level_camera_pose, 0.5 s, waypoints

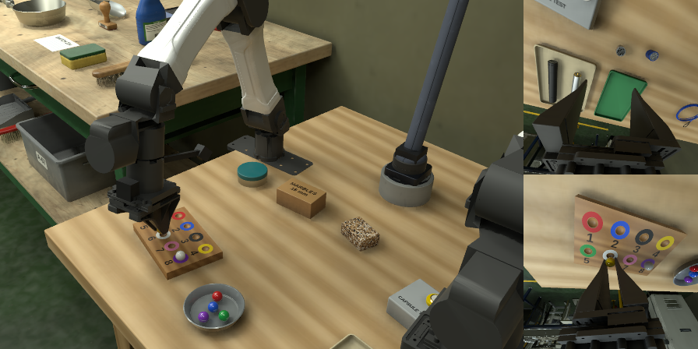R -170 564 733, -9 98 -16, 87 0 -50, 15. L 246 488 394, 0 100 3, 76 2 -65, 75. Camera 599, 0 53 85, 100 0 0
R458641433491598484587500450015 L561622348500600503576502435075

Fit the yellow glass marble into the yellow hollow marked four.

R471633425490596475592500460013
